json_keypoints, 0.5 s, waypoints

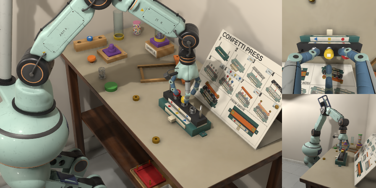R 438 -294 892, 0 -2 -100, 49 87 -2, 56, tips 0 -36 146, 31 18 147, -31 17 147. Camera -411 -1371 1895, 42 69 -59, 86 -52 0
{"arm": {"points": [438.3, -291.4, 1011.8, 419.8, -326.7, 892.5, 457.0, -260.6, 891.3], "thumb": [0.0, -36.0, 146.4], "index": [31.3, 18.0, 146.5], "middle": [-31.1, 17.4, 146.8]}}

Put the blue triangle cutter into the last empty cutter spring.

{"arm": {"points": [411.6, -192.4, 1060.6, 411.1, -243.1, 945.4, 446.2, -175.6, 940.7], "thumb": [0.0, -36.8, 146.4], "index": [32.1, 18.4, 146.4], "middle": [-31.3, 17.7, 146.8]}}
